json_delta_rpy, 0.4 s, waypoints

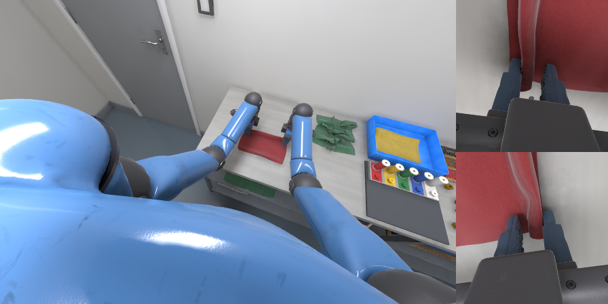R 628 -104 845, 1 0 -100, 100 0 1, 26. L 616 107 845, 0 0 -100, -100 0 0, 26. Base. Camera 90 23 1564, 44 17 -88, 36 -93 0

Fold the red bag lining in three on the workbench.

{"right": {"position": {"x": -9.7, "y": -3.0, "z": 32.0}, "rotation": {"roll": -0.1, "pitch": -2.7, "yaw": 0.0}}, "left": {"position": {"x": 0.7, "y": -25.3, "z": 25.9}, "grip": 0.64}, "base": {"forward": -0.1, "left": 0.0, "turn_left": 0.0}}
